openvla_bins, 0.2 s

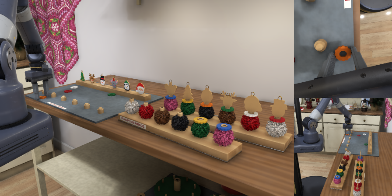R -487 -13 1219, 2 96 28, -51 25 -82, 40. Base. Camera 348, -3 -96 -29

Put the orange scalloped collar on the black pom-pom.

128 129 128 128 128 128 77 128 128 128
